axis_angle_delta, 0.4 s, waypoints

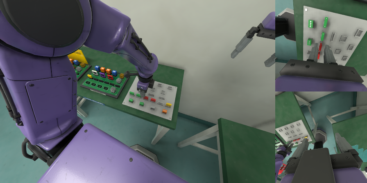R 570 -187 320, 0 0 -100, 0 -100 0, 94. L 420 152 68, 0 1 -100, 99 12 0, 23. Camera 114 33 541, 51 27 -82, 46 -89 0

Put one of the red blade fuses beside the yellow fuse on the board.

right position: 0.0 0.1 0.0
left position: 0.2 -1.7 -1.5; rotation: -0.99 -0.13 -0.07 0.6
